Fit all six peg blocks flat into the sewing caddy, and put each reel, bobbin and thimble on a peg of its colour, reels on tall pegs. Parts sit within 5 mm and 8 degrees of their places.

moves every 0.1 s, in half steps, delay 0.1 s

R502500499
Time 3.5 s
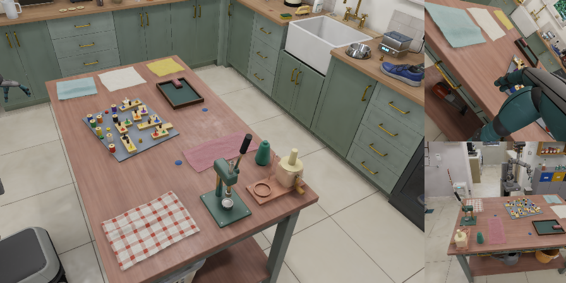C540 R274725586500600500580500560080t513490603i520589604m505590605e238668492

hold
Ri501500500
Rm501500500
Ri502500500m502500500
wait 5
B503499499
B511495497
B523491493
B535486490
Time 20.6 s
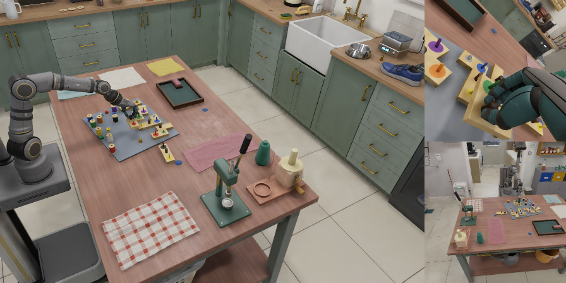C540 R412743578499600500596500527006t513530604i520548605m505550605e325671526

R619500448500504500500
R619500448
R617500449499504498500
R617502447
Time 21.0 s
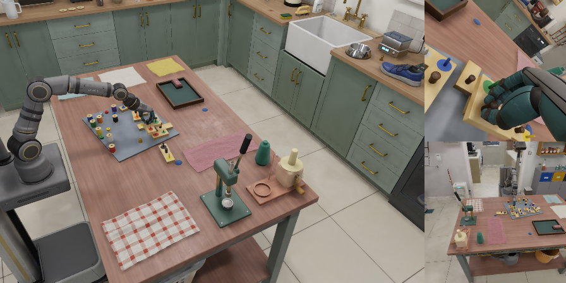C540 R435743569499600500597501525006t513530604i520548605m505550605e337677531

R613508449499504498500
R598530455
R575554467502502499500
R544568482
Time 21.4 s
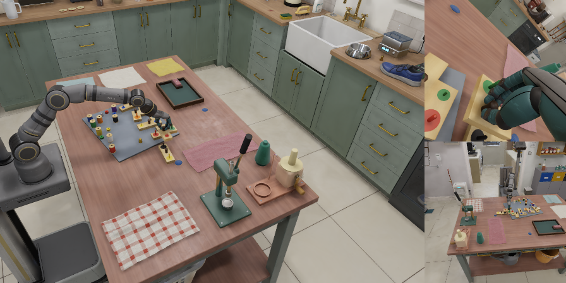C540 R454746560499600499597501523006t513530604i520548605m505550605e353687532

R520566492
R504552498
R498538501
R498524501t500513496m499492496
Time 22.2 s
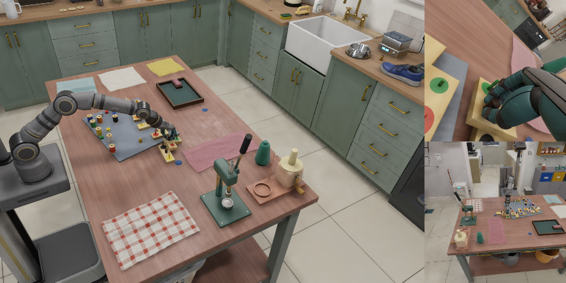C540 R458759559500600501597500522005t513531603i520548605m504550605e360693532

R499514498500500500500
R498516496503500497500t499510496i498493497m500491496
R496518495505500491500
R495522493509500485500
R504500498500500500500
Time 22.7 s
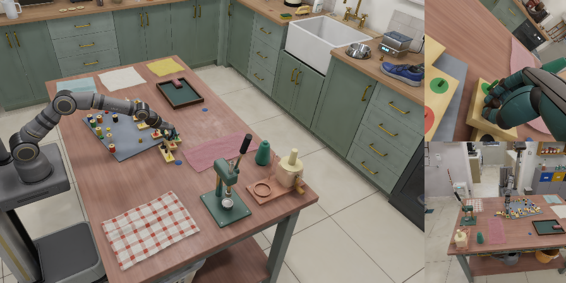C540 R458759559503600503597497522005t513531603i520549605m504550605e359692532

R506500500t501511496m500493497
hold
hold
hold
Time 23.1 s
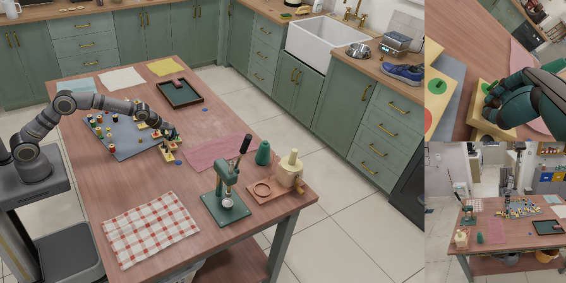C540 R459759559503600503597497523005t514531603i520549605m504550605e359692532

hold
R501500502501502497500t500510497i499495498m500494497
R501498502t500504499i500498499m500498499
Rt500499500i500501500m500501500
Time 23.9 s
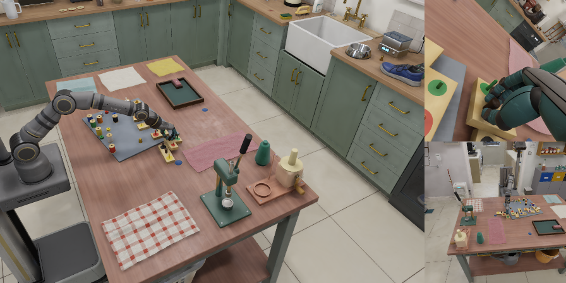C540 R459759559504600503598496522009t514530603i520551605m504552606e358692532

R498478501t500486501i499512500m500513499
R487460510500498500500m501511500
R471450523500496500500t499491501i500507500m501507500
R442458543501494497500t499496500
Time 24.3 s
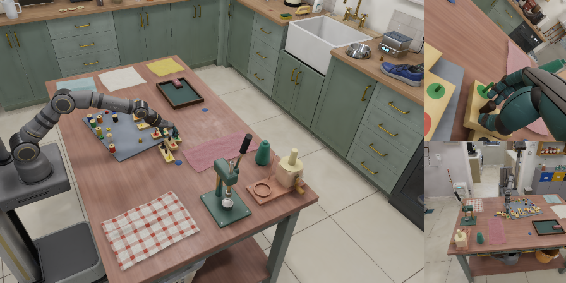C540 R458755560504600503597495522030t513519604i520561605m504562605e357691532

R421472561502490495500
R407488573502486495500t500499500
R403494575502484495500
R401496575502484495500
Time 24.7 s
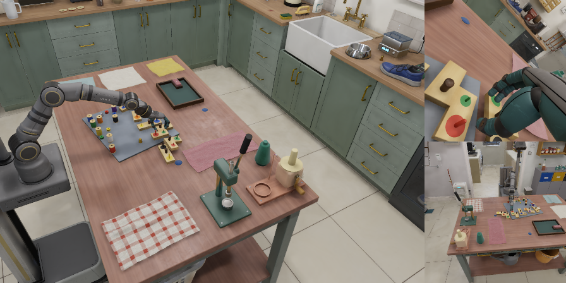C540 R445749569507600504596492528036t513515604i520564605m505564605e347683533

R401496575502484495500
R401496575502484495500
R403498575502484495500
R403498575502484495500
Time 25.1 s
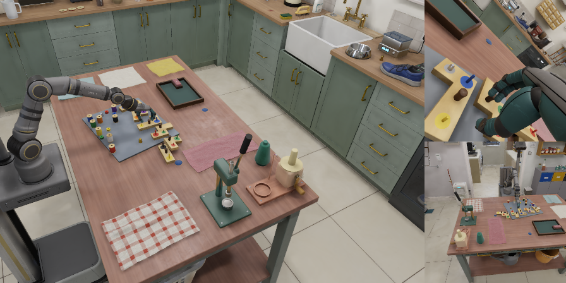C540 R427749583510599507592488537037t513515604i520564605m505564605e335677533

R403496575502486495500
R403496575502486495500
R401496575502484495500
R401498575502484495500
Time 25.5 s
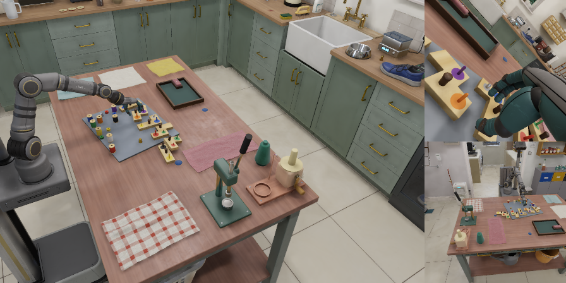C540 R409748597513599509588484545037t513515604i520564605m505564605e324675535

R403496575502484495500
R403498575502484495500
R405498574502486495500
R415506566500488496500
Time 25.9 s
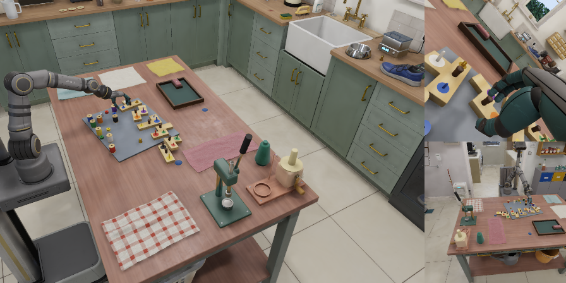C540 R391748611516598512582480554037t513515604i520564605m505564605e314675537

R430514555501492497500
R456522535
R477526518
R493518505
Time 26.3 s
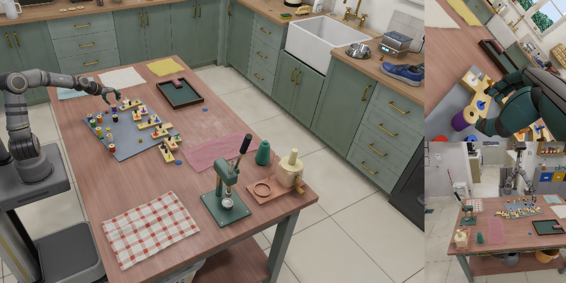C540 R377750622517598513578478558037t513515604i520564605m505564605e307677541

hold
hold
hold
R504506498
R504514498
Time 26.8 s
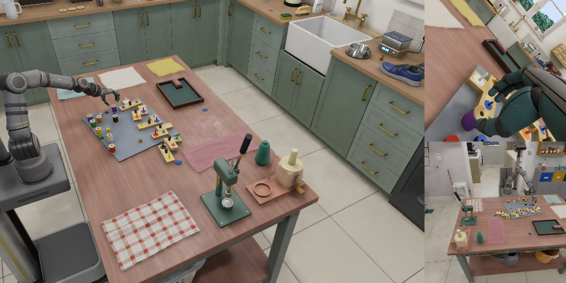C540 R376752623517598514578478558037t513515604i520564605m505564605e306678543

R504526498498500501500
R503532497
R501530497498498501500
R502522499
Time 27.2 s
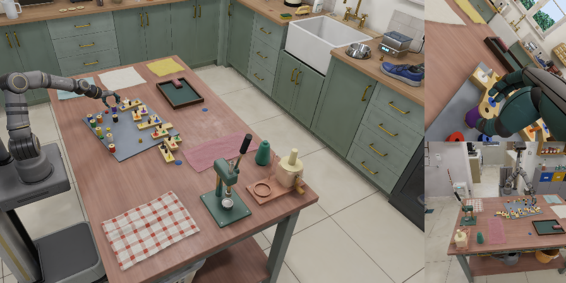C540 R376756623517598513578479558037t513515604i520564605m505564605e306680545

R502512499
hold
hold
hold
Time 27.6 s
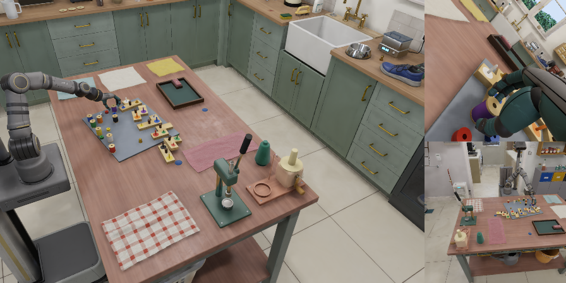C540 R376759623517598513578479559037t513515604i520564605m505564605e306681546

R502502499t500503500i500497500m500497500
R502504499t500505500i500495500m500495500
Ri500495500m500495500
Rt500504500i500495500m500495500
Rt500504500m500496500
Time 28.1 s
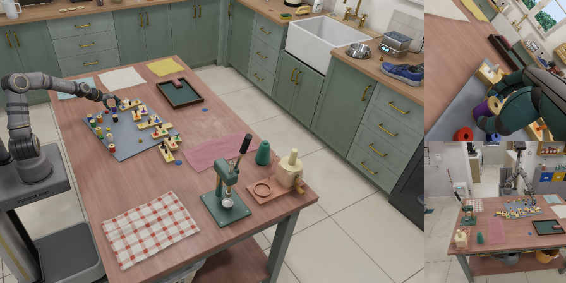C540 R376760623517598513578479559029t513518604i520560605m505560605e305681547

Rt500499500i500499500m500499500
Rt500504499i500498499m500498499
Rt500508498i499496499m500496498
Rt501511498i499495499m500494498
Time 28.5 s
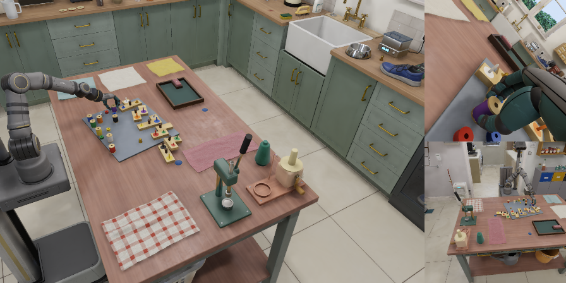C540 R376760623517598513578479559024t513520604i520557605m505558605e305681547

hold
hold
R502488499t500509498i500496499
R504472498
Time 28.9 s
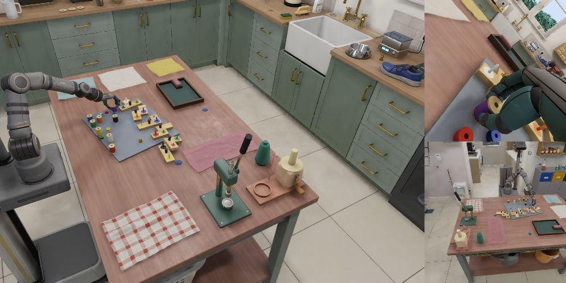C540 R376760623517598513578479559021t513522604i520555605m505557605e305681547

R509448501
R522432502
R552434506
R587446512
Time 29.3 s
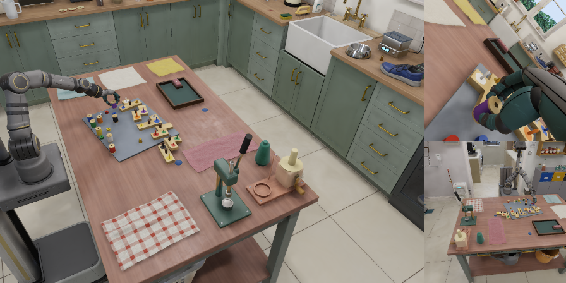C540 R377752623517598513578479559020t513522604i520555605m505557605e308678543

R612468514
R622486517501502502500
R624498518
R624500518501500502500
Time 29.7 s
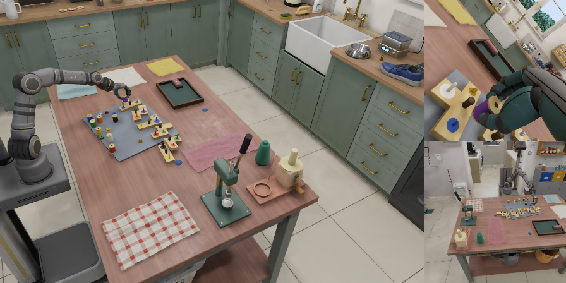C540 R395745626516598512578480559020t513522604i520555605m505557605e321680545

R624500518
R624502518500500500500
R620518517
R608538516
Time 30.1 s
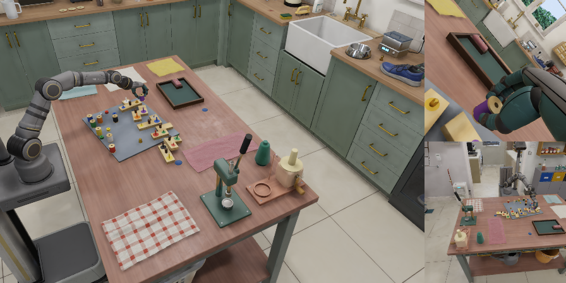C540 R417745630515598511578481559020t513522604i520555605m505557605e338690551

R577560509
R545572505
R519564503
R506548500500500500500
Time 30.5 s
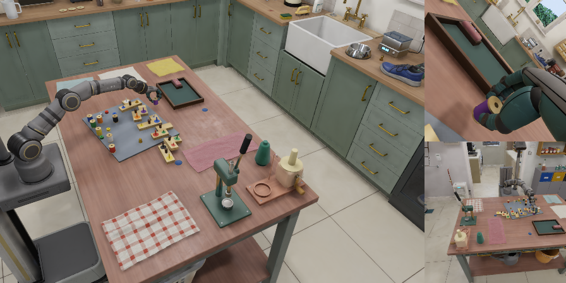C540 R433754632515598511579481559020t513522604i520555605m505557605e351706554

R500530500
R499520498
R499512498
hold
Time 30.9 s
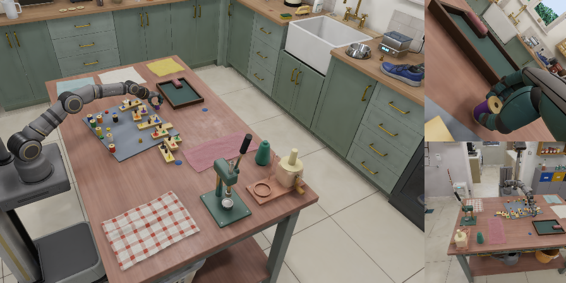C540 R434762633515598511579481559020t513522604i520555605m505557605e352709555

hold
R500498500
hold
hold
hold
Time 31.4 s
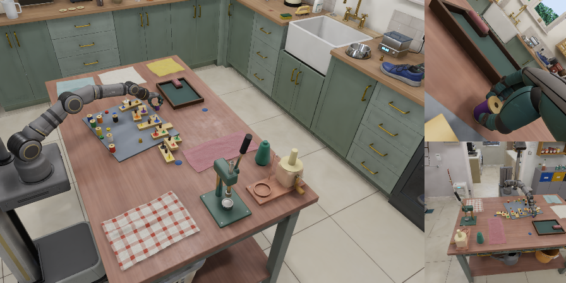C540 R434762633515598511579481559020t513522604i520555605m505557605e352709555

hold
hold
R499498498
hold
hold
R501498497
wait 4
Ri499496499m500495499
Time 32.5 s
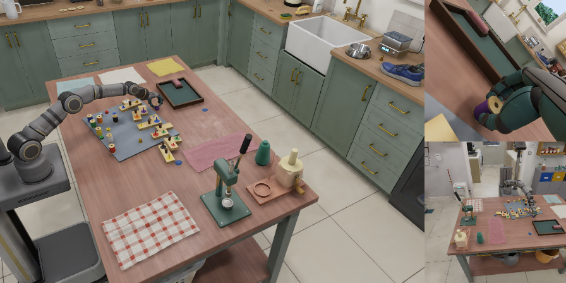C540 R433762632515598511579481559020t513522604i520555605m505557605e352709555

Rt500504499i500498500m500498500e506498493
R499496498t500499500i500501500m500500499
Rm500501500
Rt500498500i500502500m500502500
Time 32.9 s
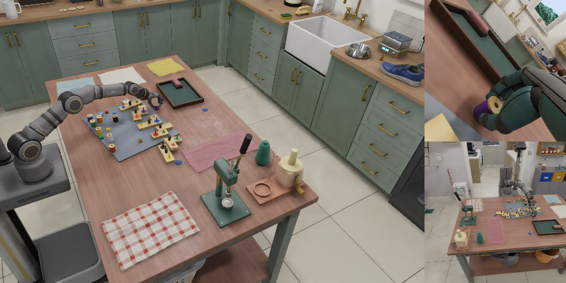C540 R433762632515598511579481559022t513522604i520555605m505557605e353708555

R502496499t500498500i500503500m500503500
R502494499t500497500i500504500m500503500
R501486497t500495500i500506500m500505500
R498476496t500495500i500505500
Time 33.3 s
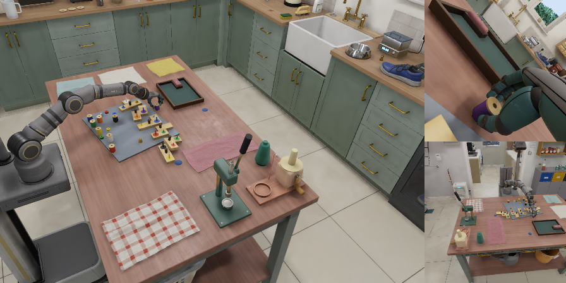C540 R434761633515598511579481559027t513519604i520558605m505560605e353708555

R492452492500502500500i500504500m500503500
R482434484500506500500
R459438463500518500500
R434456439500530500500
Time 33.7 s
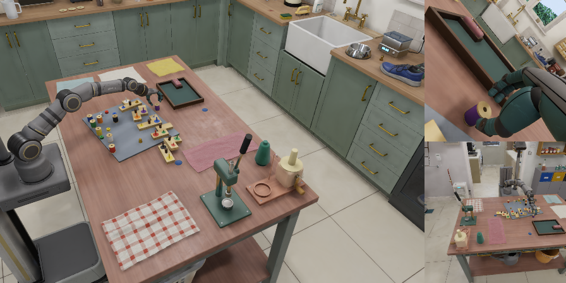C540 R432754631516598511579481558036t513515604i520564605m505564605e351704553

R417476424500538500500
R412488418500542500500
R411494416500544500500
R413496415500546500500
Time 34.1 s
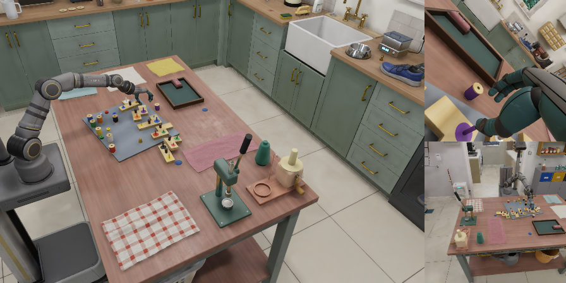C540 R419748619518598508590480540037t513515604i520564605m505564605e332687551

R412496418500546500500
R412496418499544498500
R412496419497544499500
R412498418497544499500e419486466
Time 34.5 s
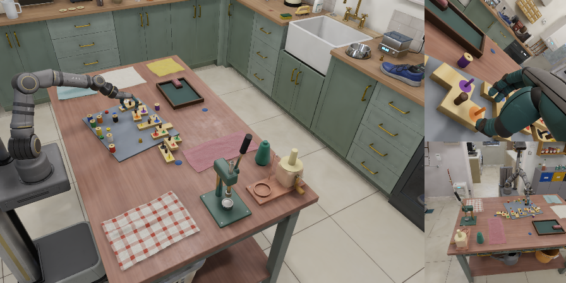C540 R403748604520598504597480513037t513515604i520564605m505564605e313681547

R412498419498546501500e426488463
R412498419498546501500
R414496419498546501500
R414498419497542499500
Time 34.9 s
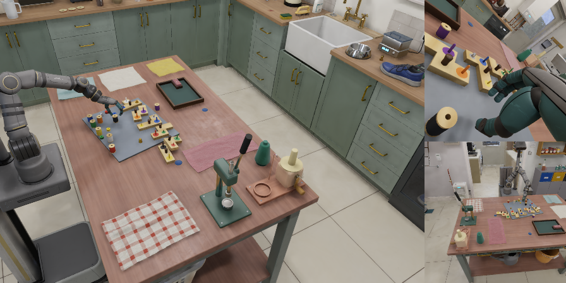C540 R386747589520598498597480486037t513515604i520564605m505564605e299678539

R421502424499536498500
R432510435499526498500e479488448
R454520456498516501500e494490466
R477526475e502496488
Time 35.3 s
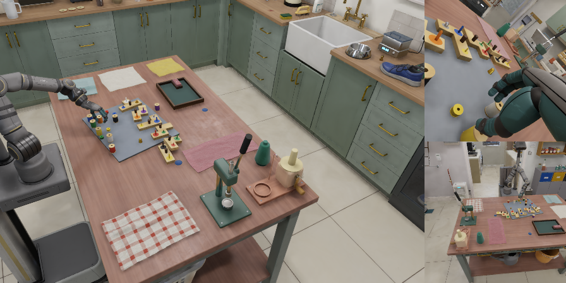C540 R372748575520598494591479464037t513515604i520564605m505564605e291676530

R492520492
R499508498
hold
hold
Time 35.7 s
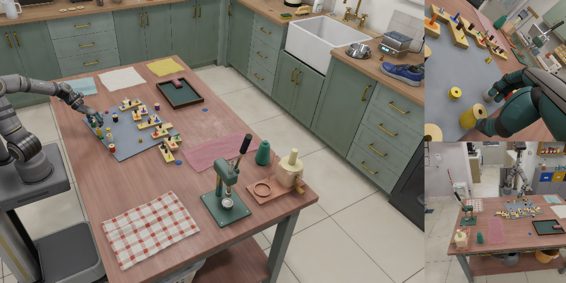C540 R368752572519598492590479462037t513515604i520564605m505564605e291675528

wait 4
R504500500
hold
hold
R502500499
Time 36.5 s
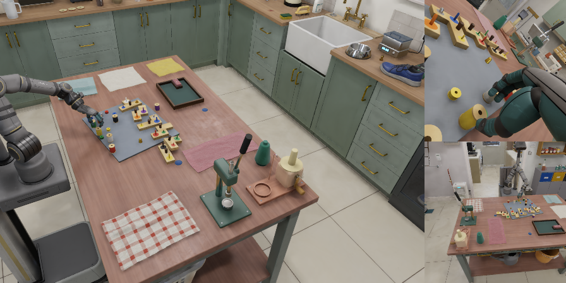C540 R368752572519598492590479462037t513515604i520564605m505564605e292675529

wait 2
R504506498
R504516498
R504526498
R502532499e505506517
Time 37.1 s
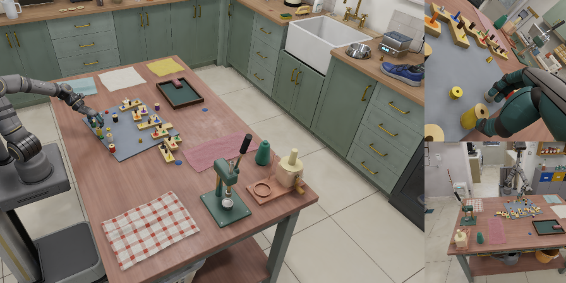C540 R369754572519598492590479462037t513515604i520564605m505564605e291676529

R502530499e507504517
R502524499e504504514
Re499504509
R502506499
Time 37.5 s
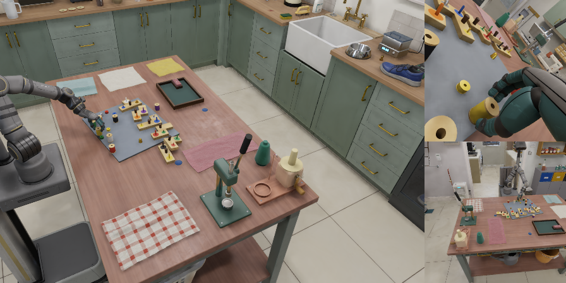C540 R369759572519598492590479462037t513515604i520564605m505564605e292677533

hold
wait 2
R502502499t500503500i500498500m500497500
R502504499t500505500i500496500m500495500
Ri500496500
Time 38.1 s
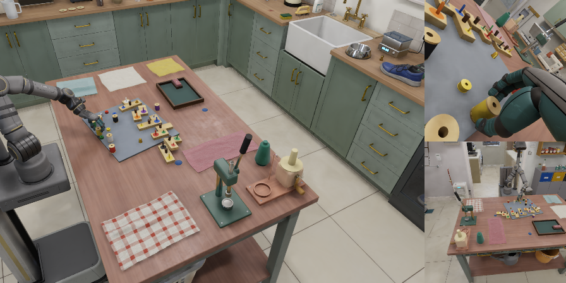C540 R369759572519598492590479462036t513515604i520564605m505564605e292677533

Rt500504500i500496500m500495500
Rt500504500i500496500m500496500
Ri500496500
Ri499499500
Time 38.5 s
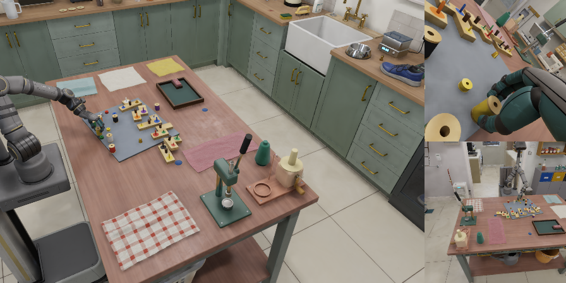C540 R369760572519598492590479462025t513520604i520559605m505558605e291677534

Rt500506499i499499500m500497499
Rt500509498i499497499m500495498
hold
Rt500510498i500495499m500494498
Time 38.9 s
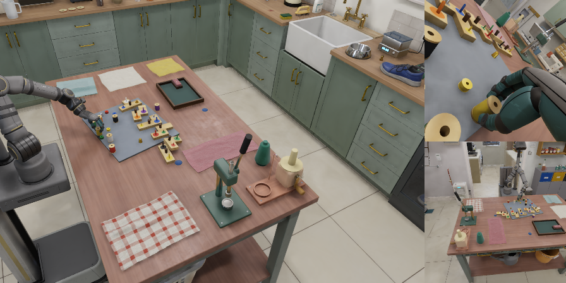C540 R369760572519598492590479462022t513522604i519557605m505557605e291677534

R502498499
R502486499
R504470500t500506499i500498500m500495499
R510446504500498500500
